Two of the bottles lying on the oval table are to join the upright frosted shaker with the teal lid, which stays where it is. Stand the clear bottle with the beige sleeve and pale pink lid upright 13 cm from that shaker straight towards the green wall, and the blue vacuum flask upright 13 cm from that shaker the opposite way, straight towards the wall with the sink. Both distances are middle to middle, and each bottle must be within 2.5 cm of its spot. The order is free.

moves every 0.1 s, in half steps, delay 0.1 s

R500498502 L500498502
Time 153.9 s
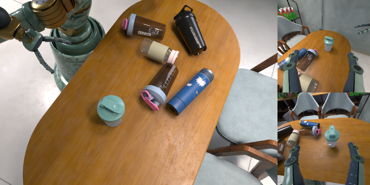C566 R448627334581551472463507407083t500451596i500549597e367646359 L504613385491537407401501510083t500550596i500451597e531648454

hold
R504498501502498500500
R511498498506496499500
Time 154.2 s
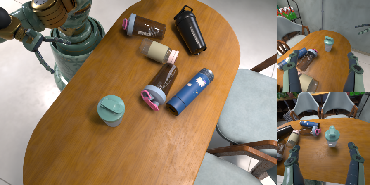C566 R448627334581551472463507407083t500451596i500549597e367646359 L504613385491537407400501510083t500550596i500451597e531647454

R519496495510494500500e517494468
R526496492514492500500e527494456
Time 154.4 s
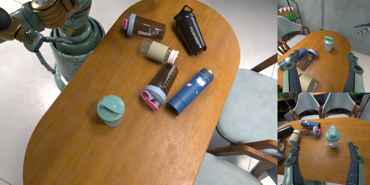C566 R449627333582551474465510407083t500451596i500549597e368646358 L504613385491537407401501510083t500550596i500451597e531647454

R536496490518488503500e535488447
R546498489521486505500e544488438
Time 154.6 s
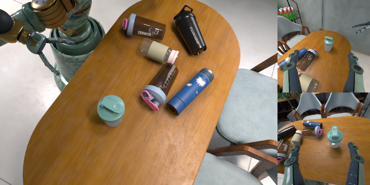C566 R452627332583552479467514407083t500450596i500549597e370645353 L504613385491537407401501510083t500550596i500451597e531648454

R556500491525486506500e555482436
R566504494527486510500e565480434
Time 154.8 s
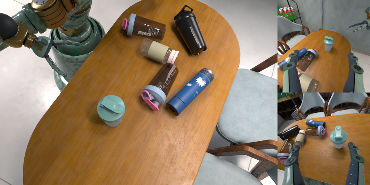C566 R459627331582556490473523407083t500450596i500549597e378643343 L504613385491537407401501510083t500550596i500451597e531648454

R575508498528484515500e578480432
R585510504530482517500e589476435
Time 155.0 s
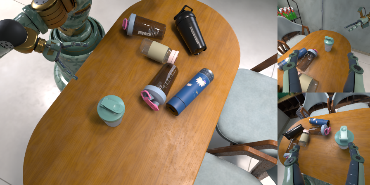C566 R467628330580561501477532408083t500450596i500549597e386641336 L504613385491537407401501510083t500550596i500451597e531647454

R591514511531482523500
R596520520528484529500
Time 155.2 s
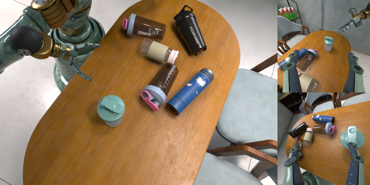C566 R474629330576564511480539410083t500450596i500549597e391640333 L504613385491537407401501510083t500550596i500451597e531647454

R600526530525486532500
R601530541523486534500e622474471 Le500502500
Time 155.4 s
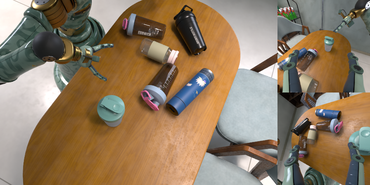C566 R487632333565572525481548415083t500450596i500549597e410636325 L504613385491537407400501510083t500550596i500451597e531647454

R599534551518486537500e624470486
R594536558512488540500e626474498 L497498504
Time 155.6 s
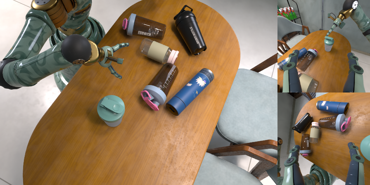C566 R495635336556576533479552417083t500450596i500549597e416634323 L504613385491537407400501510083t500550596i500451597e531647454

R587540565507490542500e628480511
R578542569504492539500e622482522
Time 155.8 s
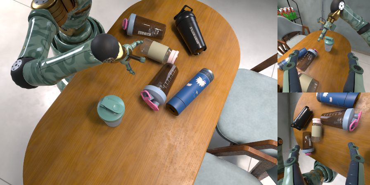C566 R505640342543582539475552419083t500450596i500549597e430631323 L504613385491537407400501510083t500550596i500451597e531647454

R569542572498494538500e612480532 Le500500502
R559540572494496536500e605480541
